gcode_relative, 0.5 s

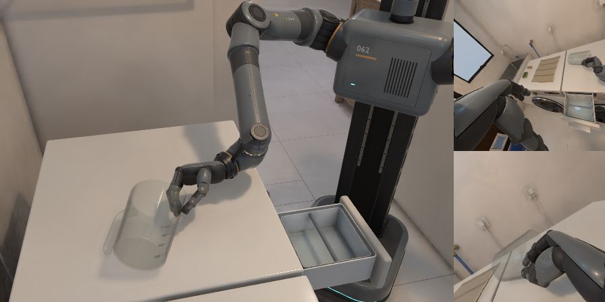R 795 -218 174, 91 27 -31, 31 -94 11, 0, tips 17 35 123, 24 51 123, 6 51 125, -13 56 121. L 472 187 548, 0 0 -100, -100 0 0, 96, tips 17 13 122, 29 -106 123, 6 -107 125, -18 -107 121. Camera 1290 203 760, -70 -43 -57, -53 85 1

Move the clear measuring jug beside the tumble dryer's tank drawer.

T1 G91 G1 X-1.0 Y-0.5 Z6.1 A-1.8 B1.3 C1.1 S0.0
T1 M100 (thumb) 0.9 11.3 -6.2
T1 M100 (index) -1.0 -6.5 -3.2
T1 M100 (middle) 0.0 -3.9 -2.9
T1 M100 (ring) 0.0 -2.2 -1.0
T2 G91 G1 X0.0 Y-0.1 Z0.0
